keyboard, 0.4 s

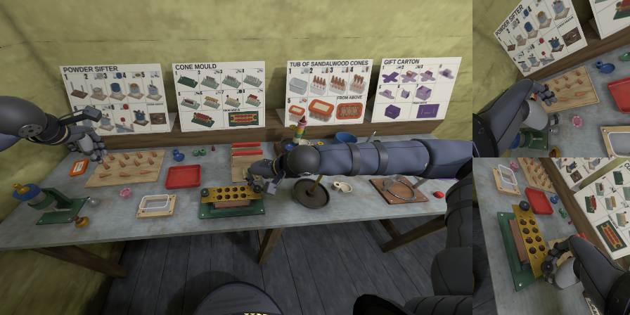R 74 459 318, 1 100 0, -72 1 69, 20, tips 13 29 123, 24 63 125, 7 65 125, -10 42 60, -21 40 54. L -422 340 350, 0 100 1, 42 1 -91, 22, tips 15 -29 124, 24 -65 126, 6 -66 125, -10 -40 66, -21 -39 59. Base. Camera 551, 0 70 71, 100 0 0

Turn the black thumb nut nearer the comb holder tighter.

R> e41 x15
